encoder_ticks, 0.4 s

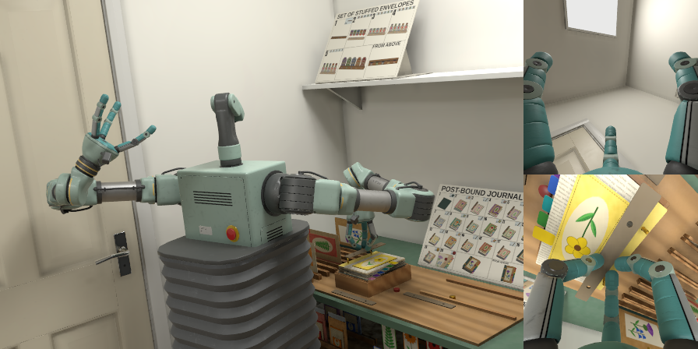R joints 72 34 -73 111 -146 127 130, 451 -144 130, 0 0 -100, 20 98 0, 14, tips 0 -18 145, 11 8 143, -11 8 143. L joints 83 142 82 106 -82 86 -95, -262 80 680, 53 -39 75, 43 -64 -64, 142, tips 0 82 147, 71 -41 147, -71 -41 147. Torso joints 403. Base. Camera -1236 -1199 756, 74 64 -17, 64 -76 -11
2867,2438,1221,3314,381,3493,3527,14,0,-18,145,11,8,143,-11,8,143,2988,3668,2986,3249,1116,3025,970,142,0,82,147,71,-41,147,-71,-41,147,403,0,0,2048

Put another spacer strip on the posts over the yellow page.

2860,2431,1217,3312,374,3488,3556,0,0,-15,143,9,6,142,-9,6,142,2987,3669,2986,3248,1115,3024,969,142,0,82,147,71,-41,147,-71,-41,147,402,0,0,2048
